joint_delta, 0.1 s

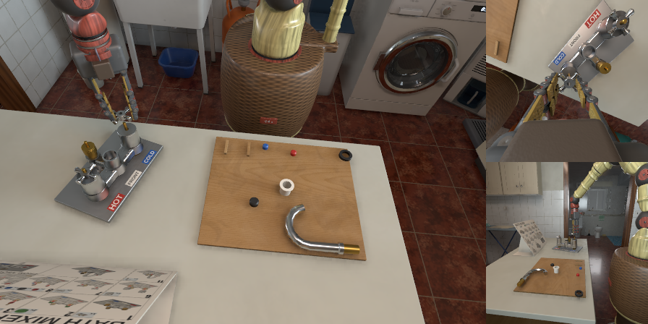R joints 44 11 29 89 0 52 -70, 436 -387 173, -2 1 -100, 44 -90 -2, 37. Torso joints 205. Camera 952 -96 686, -60 1 -80, -5 100 5

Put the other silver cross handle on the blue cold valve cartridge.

R501499504504502489497489
